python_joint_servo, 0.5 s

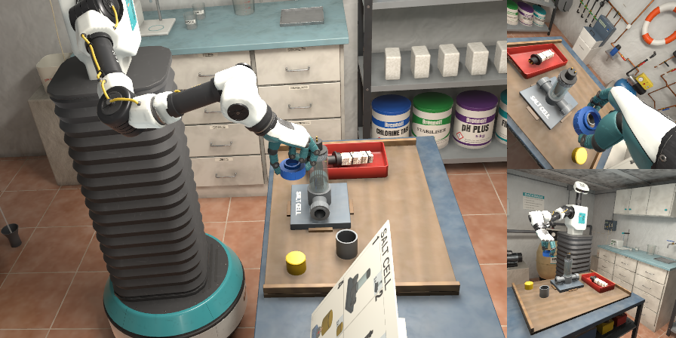R joints 26 60 78 70 -75 -23, 483 -578 226, 0 0 -100, 98 21 0, 51, tips 16 13 125, 24 79 125, 6 78 126, -10 43 56, -22 42 51. Torso joints 436. Base. Camera 439 -1656 949, -3 83 -56, 99 -2 -10
arm.servo_j([0.447, 1.054, 1.363, 1.224, -1.305, -0.395])
arm.gripper.move(0.051)
arm.move_thumb(0.016, 0.013, 0.125)
arm.move_index(0.024, 0.079, 0.125)
arm.move_middle(0.006, 0.078, 0.126)
arm.move_ring(-0.010, 0.043, 0.056)
arm.move_little(-0.022, 0.042, 0.051)
torso.move(0.436)
base.move(0.000, 0.000, 0.000)

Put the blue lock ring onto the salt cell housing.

arm.servo_j([0.768, 0.900, 1.182, 1.193, -1.631, -0.793])
arm.gripper.move(0.036)
arm.move_thumb(0.016, 0.033, 0.122)
arm.move_index(0.023, 0.067, 0.123)
arm.move_middle(0.006, 0.067, 0.123)
arm.move_ring(-0.011, 0.043, 0.056)
arm.move_little(-0.021, 0.042, 0.051)
